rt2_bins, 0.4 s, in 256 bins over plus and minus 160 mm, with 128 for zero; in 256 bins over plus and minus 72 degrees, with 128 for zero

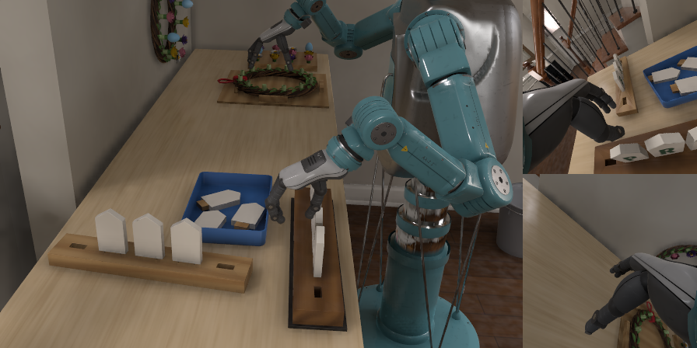R 479 -197 203, 0 0 -100, 100 0 0, 96, tips 15 -12 123, 21 106 124, 4 106 125. L 299 555 153, 11 -16 -98, -92 -39 -3, 38, tips 15 -20 124, 24 -73 126, 7 -74 125. Base. Camera 205 1412 658, 16 -88 -45, -98 -19 2

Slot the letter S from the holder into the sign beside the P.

0 128 128 128 128 128 128 0 128 128 128 128 128 128 128 128 128 215 132 126 133 133 175 154 128 128 128 128 128 128 128 128 128 128 128 128
